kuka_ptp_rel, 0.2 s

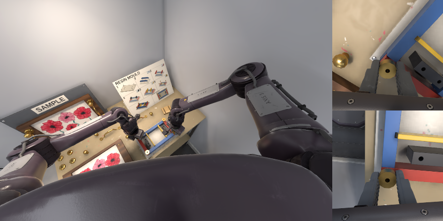R joints 80 20 -130 93 -48 -12 -147, 385 -101 58, 0 -1 -100, 76 64 -1, 24. L joints 40 39 -74 94 -72 -38 107, 377 151 61, 0 0 -100, -44 -90 0, 24. Torso joints 946. Base. Camera 124 -8 792, 51 -7 -86, -13 -99 0

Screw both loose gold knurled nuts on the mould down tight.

R: PTP_REL {A1 -3.24, A2 2.38, A3 4.83, A4 -0.39, A5 -3.16, A6 -2.59, A7 18.72}
R: GRIP(0.2)
L: PTP_REL {A1 3.29, A2 0.38, A3 -4.57, A4 0.39, A5 1.70, A6 2.05, A7 -22.03}
L: GRIP(0.2)
